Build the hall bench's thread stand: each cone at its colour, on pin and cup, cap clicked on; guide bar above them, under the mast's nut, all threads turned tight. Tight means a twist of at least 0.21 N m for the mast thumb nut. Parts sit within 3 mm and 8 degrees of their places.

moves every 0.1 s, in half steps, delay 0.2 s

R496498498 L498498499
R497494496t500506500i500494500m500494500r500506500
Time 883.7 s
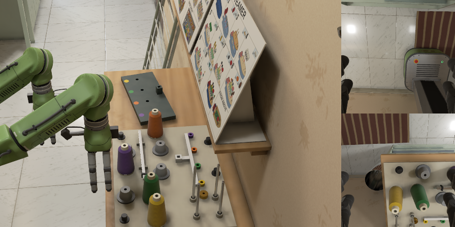C537 R456718483500600500487500599126t518426647i518574647m482574647r482426647e390678450 L402745558500600500513500401126t518574647i518426647m482426647r482574647e336709527

R499486497t500512500i500489500m500489500r500511500
R499482497t500511500i500489500m500489500r500511500
R496480498t500509499i500490499m500490499r500510499e505494503
R496486498t500506500i500489500m500489500r500511500e505498503
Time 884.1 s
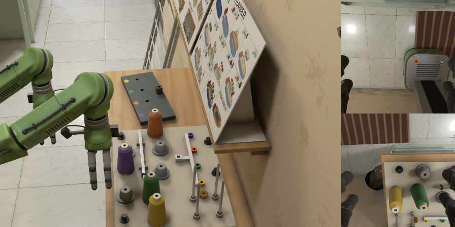C537 R456716483500600500487500599111t518437647i518563647m482563647r482437647e390676450 L402745559500600500513500401126t518574647i518426647m482426647r482574647e336709527

Rt500505500i500489500m500489500r500511500e504500502
Rt500505500i500488500m500488500r500512500
Rt500507500i500489500m500489500r500511500
Rt500508500i500489500m500489500r500511500
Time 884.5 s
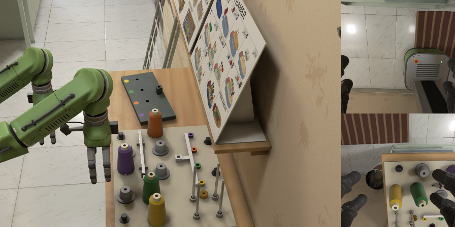C537 R456714483500600500487500599090t518444647i518551647m482551647r482449647e390676450 L402745559500600500513500401126t518574647i518426647m482426647r482574647e336709527

Rt500508500i500488500m500488500r500512500
R497498496t500508500i500488500m500488500r500512500
R496496496t500509500i500488500m500488500r500512500
Rt500509500i500488500m500488500r500512500
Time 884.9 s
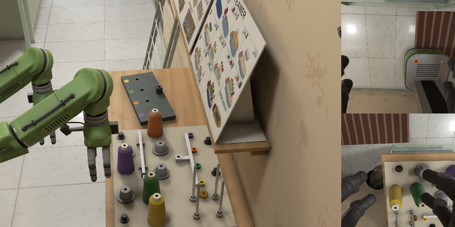C537 R456714483500600500487500599067t518454647i518537647m482537647r482463647e390676450 L402745559500600500513500401126t518574647i518426647m482426647r482574647e336709527

Rt500511500i500488500m500488500r500512500
Rt500512500i500493500m500493500r500507500
Rt500512500i500494500m500494500r500506500
Rt500512500i500496500m500496500r500504500
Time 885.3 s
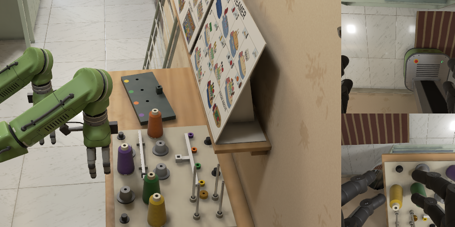C537 R456714483500600500487500599041t518467647i518524647m482524647r482476647e390676450 L402745559500600500513500401126t518574647i518426647m482426647r482574647e336709527

Rt500504499i500493498m500493498r500507498
Rt500514495i500476491m500476491r500524491 B501502501
Rt500504500i500499500m500499500r500501500 B503507502
Rt500509498i500491497m500491497r500510497 B506514504
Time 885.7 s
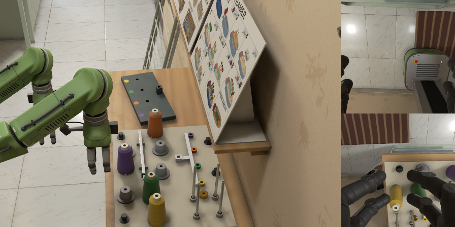C537 R456714483500600500487500599019t518479645i518514645m482514645r482486645e390676450 L402745559500600500513500401126t518574647i518426647m482426647r482574647e336709527

Rt500497502i500512504m500512504r500488504 B509522507
B512529510
Rt500496502 B515536512
B518542513
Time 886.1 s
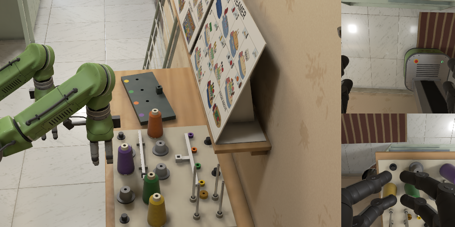C537 R458714493500600500485500599017t518482646i518515645m482515646r482485646e393676460 L402745568500600500515500401126t518574647i518426647m482426647r482574647e337709537

L497500501 B520548515
B521552517
B522556519
B524560519
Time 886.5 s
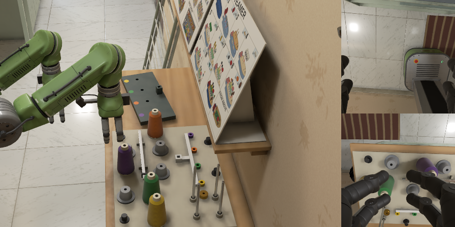C537 R462714521500600500481500598022t518481647i518519646m482519646r482481646e398676484 L403745593500600500519500402126t518574647i518426647m482426647r482574647e340709558

B526563520
B527565521
B526565521
B526566521
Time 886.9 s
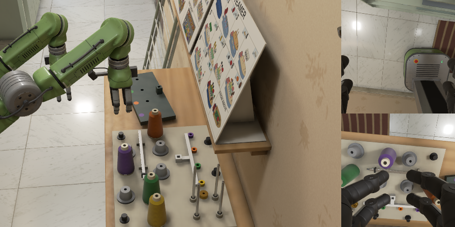C537 R465714557500600500475500597022t518481647i518519646m482519646r482481646e404676516 L402745625500600500525500403126t518574647i518426647m482426647r482574647e341709586

B526565521
B526563521
B525560520
B523557519
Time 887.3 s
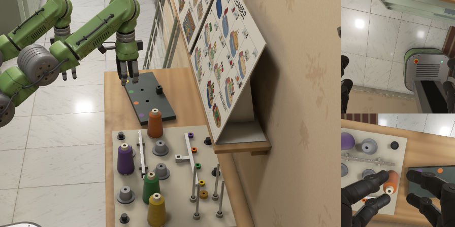C537 R466714595500600500469500595022t518481647i518519646m482519646r482481646e407676550 L399745659500600500531500405126t518574647i518426647m482426647r482574647e340709616

B521553517
B520548515
B518543513
B515536512
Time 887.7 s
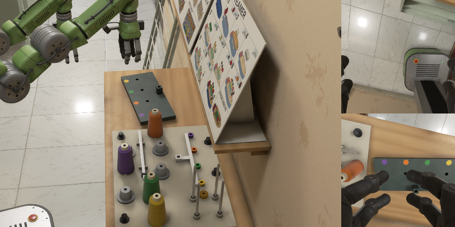C537 R465714626500600500464500593022t518481647i518519646m482519646r482481646e409676579 L395745687500600500536500407126t518574647i518426647m482426647r482574647e339709641

B512530510
B509522508
B506515505
B504508502
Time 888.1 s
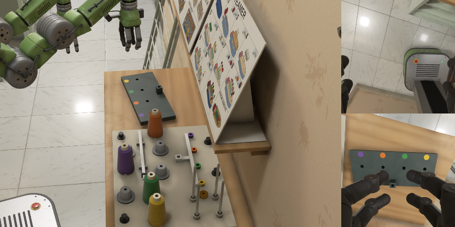C537 R464714645500600499462501592022t518481647i518519646m482519646r482481646e409676595 L392746704500600500538500408126t518574647i518426647m482426647r482574647e337709656

hold
hold
hold
hold
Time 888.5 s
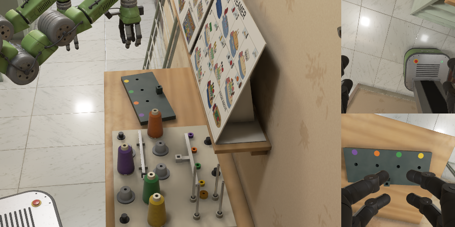C537 R464714647500600500461500592022t518481647i518519646m482519646r482481646e409676598 L392745705500600500539500408126t518574647i518426647m482426647r482574647e337709658

hold
hold
R502502496498500499500
R507508490496498496500
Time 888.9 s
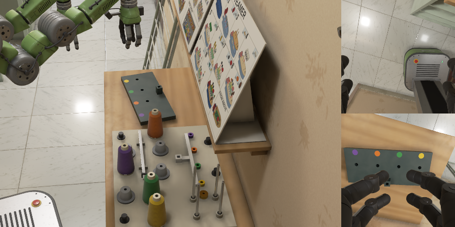C537 R464714647500600500461500592022t518481647i518519646m482519646r482481646e409676598 L392745706500600500539500408126t518574647i518426647m482426647r482574647e337709658

R515518483492496489500
R522528478486492484500
R530536472479490479500
R538538470475486474500
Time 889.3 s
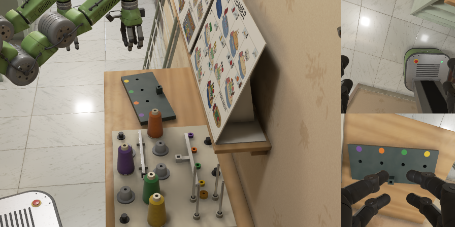C537 R468718644507600494459509591022t518481647i518519646m482519646r482481646e409678598 L392745706500600500539500408126t518574647i518426647m482426647r482574647e337709658

R547540465471482468500e487534504
R555538462467478463500
R558534464462474459500
R558526469458470454500
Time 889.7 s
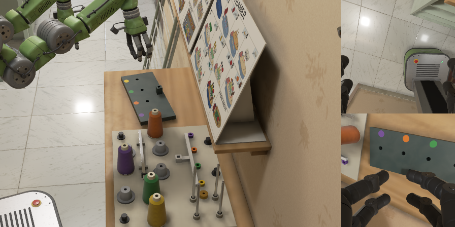C537 R478726637529593476453535581023t518481647i518519646m482519646r482481646e406685599 L392745706500600500539500408126t518574647i518426647m482426647r482574647e337709658

R558518478454464453500
R554510491452458449500
R548500506448452447500
R537494525448448447500
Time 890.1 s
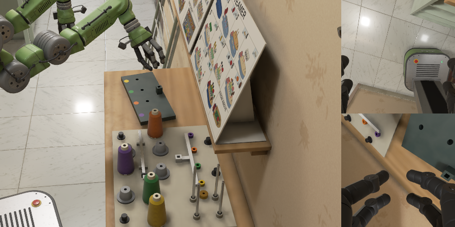C537 R491729632563568462454572552023t518481647i518519646m482519646r482481646e401698599 L392745706500600500539500408126t518574647i518426647m482426647r482574647e337709658

R522490545445442448500
R506494564445436450500
R489502575444434456500
R479514574443434462500
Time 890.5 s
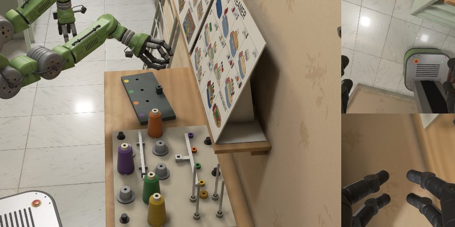C537 R498727642593527476473596503023t518481647i518519646m482519646r482481646e392711595 L392745706500600500539500408126t518574647i518426647m482426647r482574647e337709658

R474530565444434470500
R478548545446438478500
R487558518450444484500
R496564491452452489500
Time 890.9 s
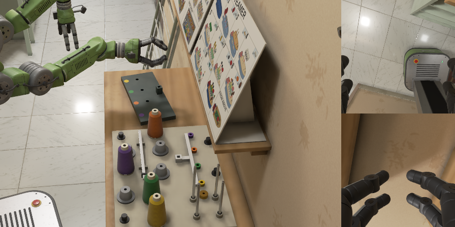C537 R494732656599504514502591459023t518481647i518519646m482519646r482481646e385721586 L392745706500600500539500408126t518574647i518426647m482426647r482574647e337709658

R504562466457458492500
R508552448464462496500e485520441
R508544435471468495500
R504528428477472493500
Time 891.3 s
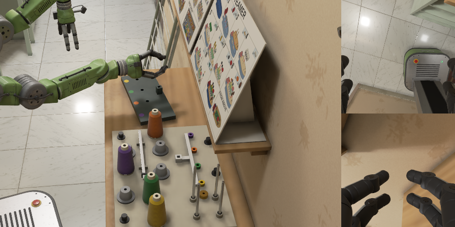C537 R494745652591508541522574436023t518481647i518519646m482519646r482481646e382725574 L392745706500600500539500408126t518574647i518426647m482426647r482574647e337709658

R501518427482474491500
R496508431486478488500e481506462
R492502436489480486500e480508468
R488492443492484485500e481502475
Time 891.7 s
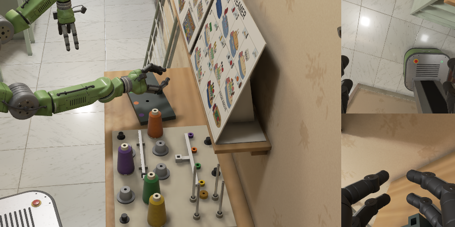C537 R494750638582510556538562432023t518481647i518519646m482519646r482481646e378727565 L392745705500600500539500408126t518574647i518426647m482426647r482574647e337709658

R487490451494486486500e483500480 Le500502500
R486488457496488487500
R487490464497492487500
R487490471498494490500
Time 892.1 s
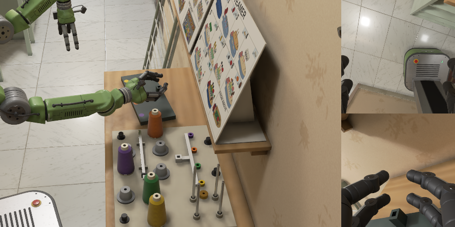C537 R492748628577505564552554434023t518481647i518519646m482519646r482481646e374727560 L392745705500600500539500408126t518574647i518426647m482426647r482574647e337709658

R492490480499496493500
R495494488500498496500
hold
hold
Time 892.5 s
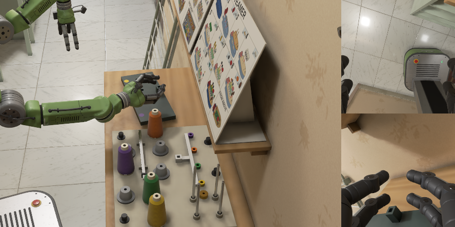C537 R490747624575502566556551435023t518481647i518519646m482519646r482481646e372728559 L392745705500600500539500408126t518574647i518426647m482426647r482574647e337709658

R499498497
hold
hold
R504494484498498499500
R510486467
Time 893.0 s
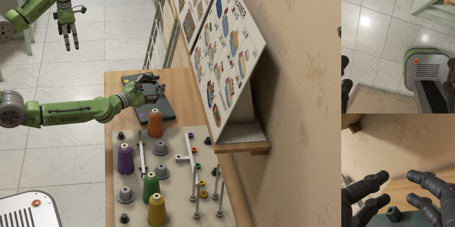C537 R490747624575502566556551435023t518481647i518519646m482519646r482481646e371728558 L392745705500600500539500408126t518574647i518426647m482426647r482574647e337709658

R522466455494498499500
R536446451489498499500
R546440445487496498500
R547448441487496500500
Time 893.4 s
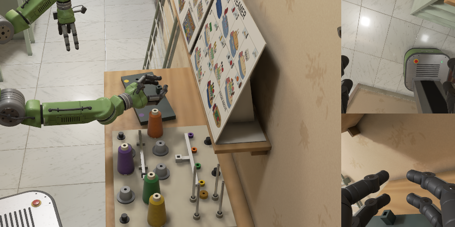C537 R494740616574504567558547434023t518481647i518519646m482519646r482481646e374724558 L392745705500600500539500408126t518574647i518426647m482426647r482574647e337709658

R547458425487498500500
R542470407485498499500
R534480392485500499500
R527484388487502500500
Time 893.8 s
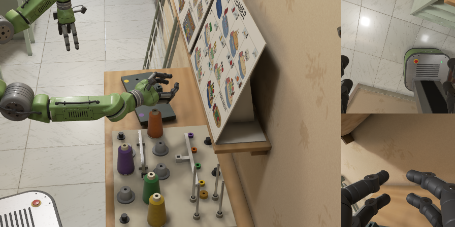C537 R504732601572510569560540431023t518481647i518519646m482519646r482481646e382718556 L392745706500600500539500408126t518574647i518426647m482426647r482574647e337709658

R521486387487502500500
R515486389485504499500
R510488386485506499500
R507488387487506500500
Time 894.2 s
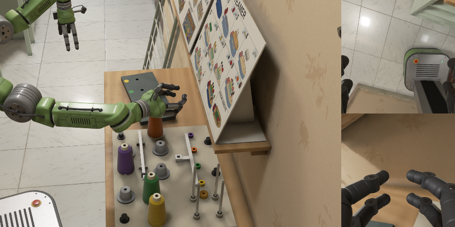C537 R509730577573516566559533426023t518481647i518519646m482519646r482481646e387716550 L392745705500600500539500408126t518574647i518426647m482426647r482574647e337709658

R507488387487504500500
R509488388487506500500
R509486388487506500500
R509486388485506499500
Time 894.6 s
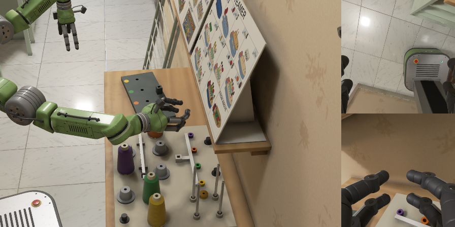C537 R511728554575522562557525422023t518481647i518519646m482519646r482481646e392713543 L392745705500600500539500408126t518574647i518426647m482426647r482574647e337709658

R511484389484506501500
R511484389486506502500
R511484389486506502500
R511486389484506501500
